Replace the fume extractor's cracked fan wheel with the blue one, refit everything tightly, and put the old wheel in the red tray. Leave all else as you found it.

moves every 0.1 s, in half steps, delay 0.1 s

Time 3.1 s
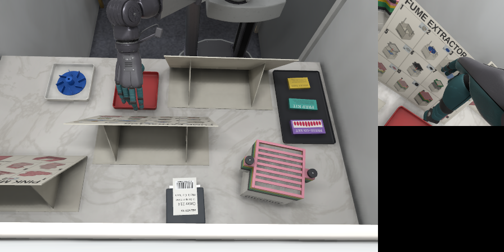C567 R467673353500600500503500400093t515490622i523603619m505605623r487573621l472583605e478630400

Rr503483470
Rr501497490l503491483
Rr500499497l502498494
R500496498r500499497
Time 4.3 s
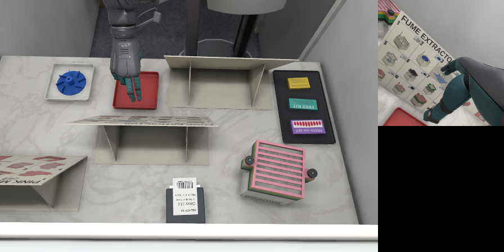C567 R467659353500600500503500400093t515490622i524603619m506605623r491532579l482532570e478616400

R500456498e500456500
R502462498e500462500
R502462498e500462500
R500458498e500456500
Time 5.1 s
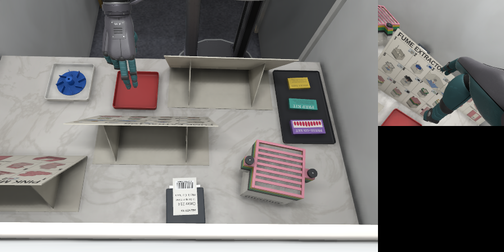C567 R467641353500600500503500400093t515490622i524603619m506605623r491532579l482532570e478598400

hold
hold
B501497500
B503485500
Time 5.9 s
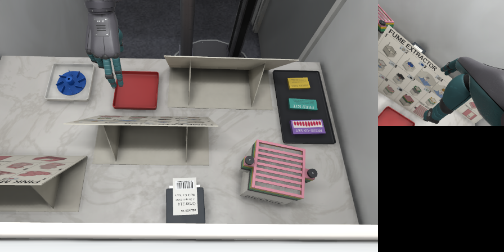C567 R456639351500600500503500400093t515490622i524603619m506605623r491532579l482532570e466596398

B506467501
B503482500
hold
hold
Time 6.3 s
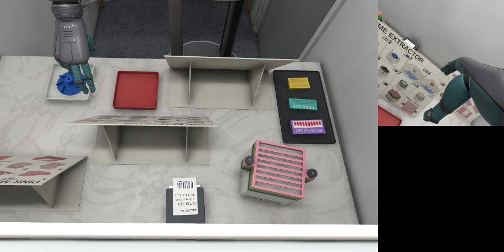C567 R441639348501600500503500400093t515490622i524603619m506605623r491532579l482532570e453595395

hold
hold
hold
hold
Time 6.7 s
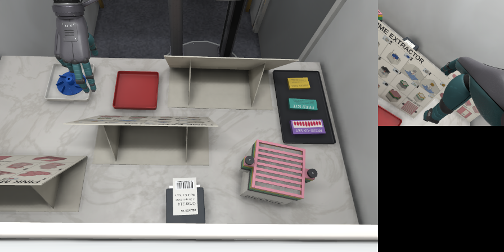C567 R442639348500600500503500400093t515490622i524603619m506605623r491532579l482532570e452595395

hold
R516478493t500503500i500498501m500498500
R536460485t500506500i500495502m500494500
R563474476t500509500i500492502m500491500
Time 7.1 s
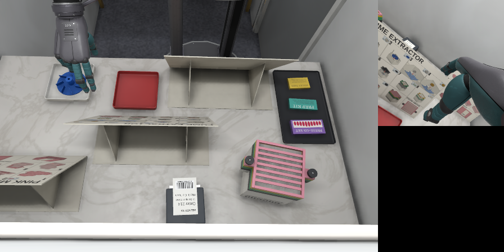C567 R443637348501600500503500400093t515490622i524603619m506605623r491532579l482532570e453594394

R585500467t500510500i500490503m500489500
R593514463t500511500i500490502m500489500
R595518463t500511500i500493502m500489500
R595520463t500511500i500492501m500489500
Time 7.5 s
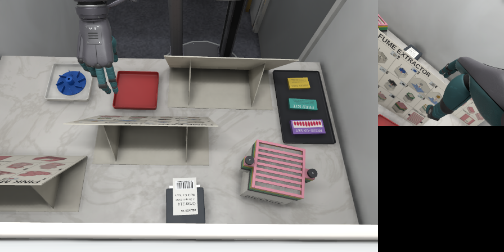C567 R460635342500600500503500400076t515502622i524592622m506593623r491532579l482532570e468592390

R595520463500502500500t500509500i500491500m500488500
R597520461t500507500i500489500m500489500
R597520463t500505500i500490500m500495500
R593520463t500505500i500496500m500496500
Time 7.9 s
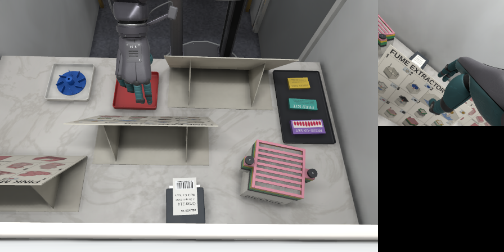C567 R481639334500600500502500400052t515513622i524581623m506579623r491532579l482532570e486596383

R593518463m500499500
R595518463t501510498i499492499m500490498r500499497l500500499
R595520465t500496500i500498500m500499500r500500499l500500501
R593520463t500498500l500500501
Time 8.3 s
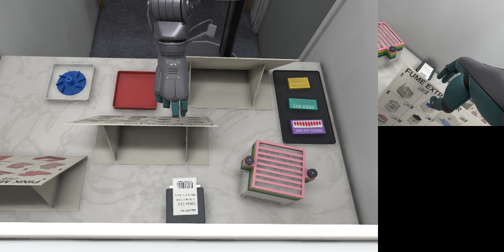C567 R502643326500600500502500400041t515519622i524576623m506575623r491531579l482532570e503600377

R595520463t500502500i500501500m500502500l500500501
R595520463t500502500i500501500m500502500
R595520463498502500500
R593520463i500501500
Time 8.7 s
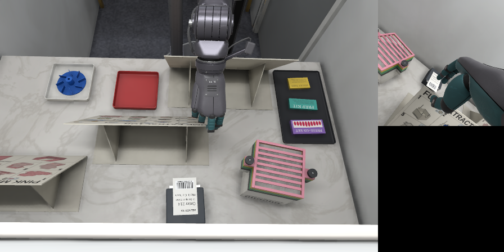C567 R522648318500600500502500400038t516521622i524574623m506574622r491532578l482532570e521603370

R595518463
R593520465
R595520463500500498500
R593518463
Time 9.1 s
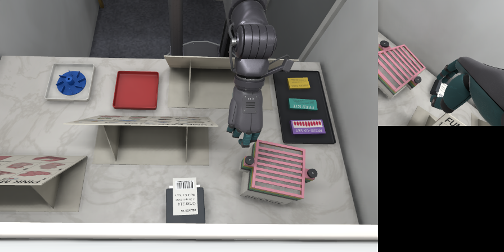C567 R541651311499600500501500400040t516520622i524575623m506575623r491532578l482532570e538607363

R593518463
R593520465
R593520465
R595520463
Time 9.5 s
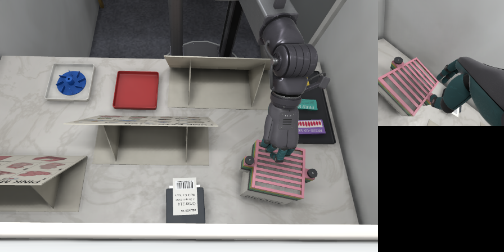C567 R564656303500600500501500400040t516520622i524575623m506575623r491532578l482532570e556610355

R593520463500502500500
R591518465
R587520467
R565528474
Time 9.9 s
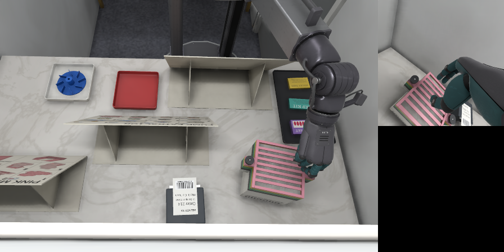C567 R585661295499600501500501400040t516520622i524575623m506575623r491532578l482532570e575613346

R543534483
R518522493
R504506498
hold
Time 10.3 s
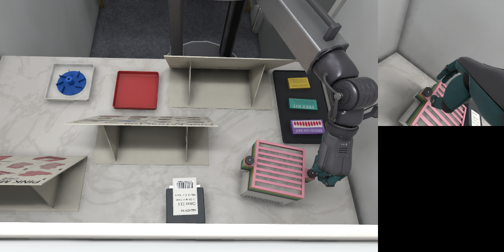C567 R596667291499600500500500400040t516520622i524575623m506575623r491532578l482532570e584618342

hold
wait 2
R494498498
hold
hold
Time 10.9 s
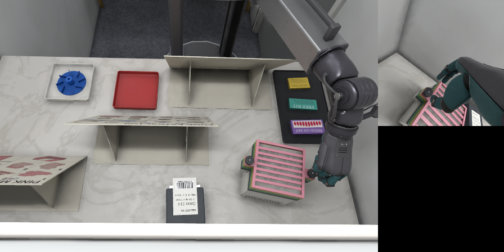C567 R596667291500600500500500400040t516520622i524575623m506575623r491532578l482532570e584618342

hold
R498518498
R500536498
R500540498
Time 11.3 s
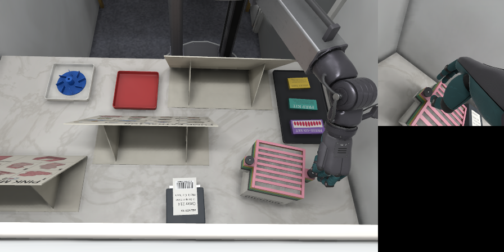C567 R595668291500600500500500400040t516520622i524575623m506575623r491532578l482532570e584620342

R498534498
R498520500
hold
R498500500
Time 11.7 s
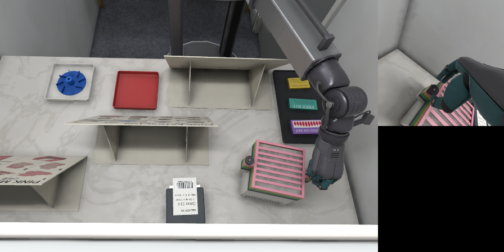C567 R596675291500600500500500400040t516520622i524575623m506575623r491532578l482532570e584626342

hold
R496502498498500500500
R496514496494500500500
R494526492492500498500
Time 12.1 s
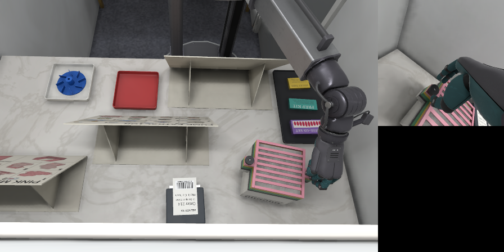C567 R596676290500600499500499400040t516520622i524575623m506575623r491532578l482532570e584626342

R484520486
R475508477498500500500
R477502473
R485500470
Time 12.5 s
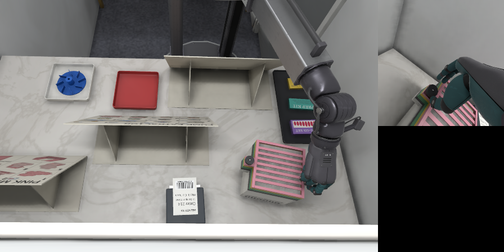C567 R592679287500600496500496400043t515517622i524575623m506575623r491532578l482532570e581631341

R499500470t500504500
R509498474
R519498483t503505500
R522498489
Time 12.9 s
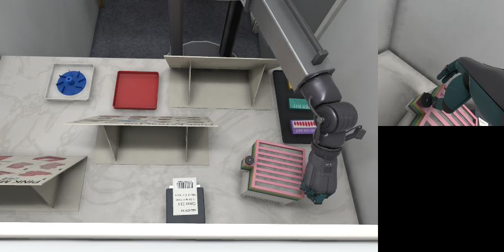C567 R592679281500600496500496400041t511519622i524575623m506575623r491532578l482532570e581631335

R526500499t506504500
R526502509t507500500
R519502517t508496500
R511500522t506492501
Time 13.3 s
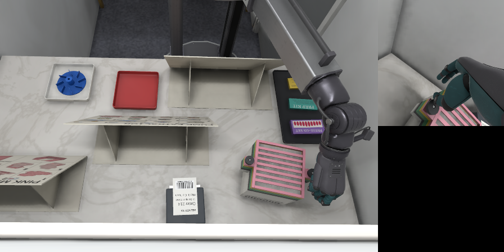C567 R598679281500600496500496400031t514529620i524575623m506575623r491532578l482532570e585630334

R501500526t504490502
R491502526t500488502
R481502521t497487502
R474502513t494488502
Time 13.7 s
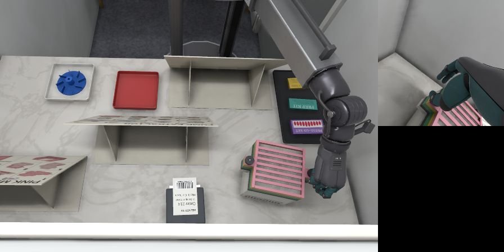C567 R598679286500600496500496400036t523524621i524575623m506575623r491532578l482532570e586630339

R470500503t492491501
R470500493t491496501
R479500483t492502500
R487500478t495504500
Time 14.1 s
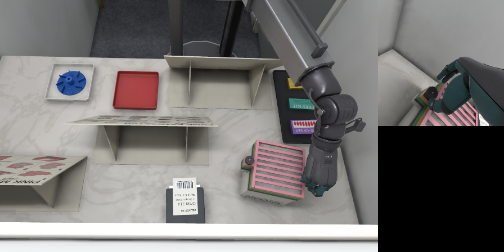C567 R593679286500600496500496400048t515511623i524575623m506575623r491532578l482532570e582631340

R497500476t497506499
R505500478t500507499
R515500482t503507499
R520498489t505506500
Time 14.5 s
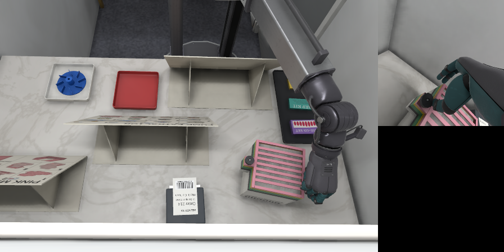C567 R593679281500600496500496400044t508516622i524575623m506575623r491532578l482532570e581631335

R524498499t507506500
R524500509t509504500
R519502517t510499501
R513502522t509494502
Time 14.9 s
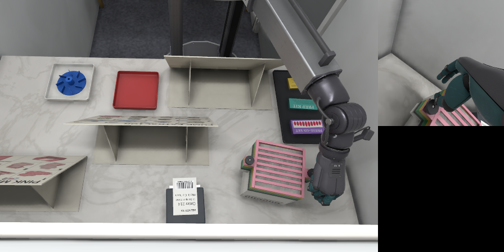C567 R597679281500600496500496400031t512529620i524575623m506575623r491532578l482532570e585630334

R501502526t506490502
R491502526t503488502
R481502521t499486502
R474500513t495487502
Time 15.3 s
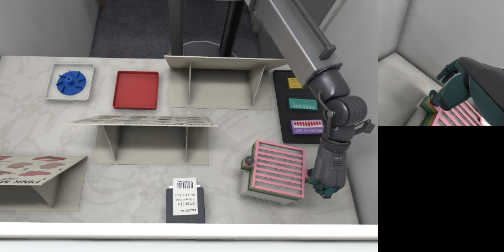C567 R598679286500600496500496400034t523526621i524575623m506575623r491532578l482532570e586630339

R470500503t492490502
R472500493t490495501
R476500485t490500500
R485500478t494504499
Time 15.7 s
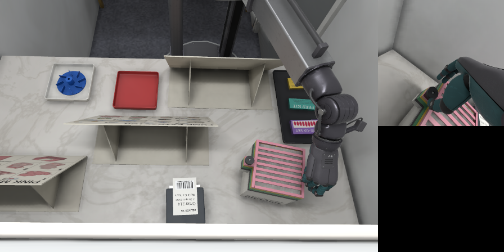C567 R593679286500600496500496400049t516511623i524575623m506575623r491532578l482532570e582630340

R495500476t496506499
R505500478t499507499
R515500482t502508499
R522500489t504507500
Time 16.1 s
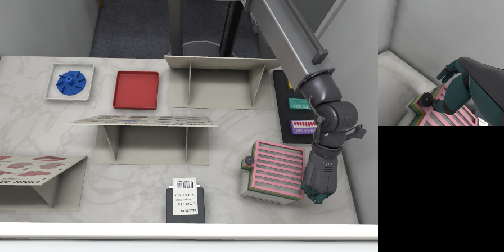C567 R593679281500600496500496400043t509516622i524575623m506575623r491532578l482532570e581630336

R522500499t506505500
R524500507t509503501
R519500517t511499501
R513500522t510494502
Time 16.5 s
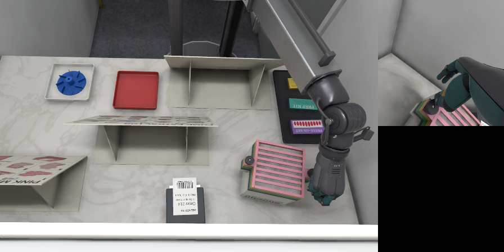C567 R597679281500600496500496400031t511529620i524575623m506575623r491532578l482532570e585630334

R501502526t507490502
R491502526t503487502
R481502521t499486502
R474502513t495487502
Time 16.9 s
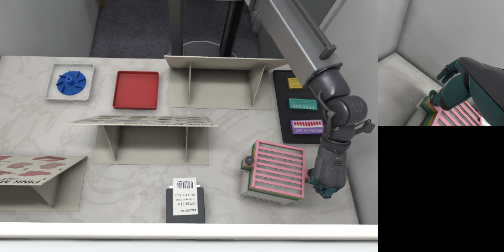C567 R598679286500600496500496400035t523525621i524575623m506575623r491532578l482532570e586630339

R470500503t493490501
R470500493t491496500
R477500483t491501500
R487500478t494504500
